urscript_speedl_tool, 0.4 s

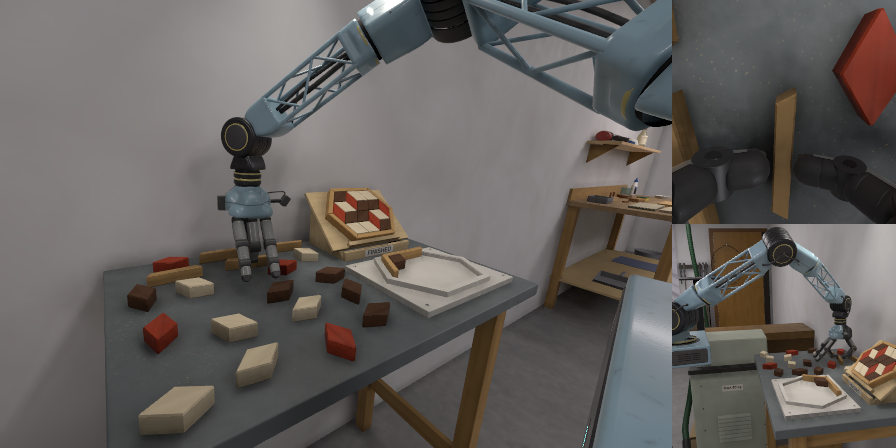R -193 271 693, 0 100 0, 47 0 -88, 16, tips 0 -22 158, 30 120 161, 0 17 160, -30 122 159. Base. Camera 295, 2 24 97, 100 -7 0

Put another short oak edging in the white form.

speedl(in_tool([0.000, 0.000, 0.000, 0.00, 0.00, 0.00]), a=5)
rq_move(250)
set_thumb([0.000, 0.011, 0.000])
set_index([0.000, 0.000, 0.000])
set_middle([0.000, -0.014, -0.001])
set_ring([0.000, 0.000, 0.000])
set_base([0.000, 0.000, 0.000])
